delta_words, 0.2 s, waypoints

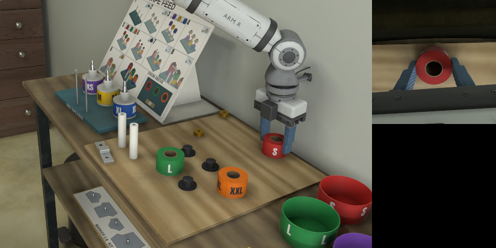R 241 462 855, 9 99 7, 61 1 -80, 57. Camera 1319, 3 45 89, 100 -7 0

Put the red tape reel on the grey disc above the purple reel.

R left 3 up 13 away 1 close 8
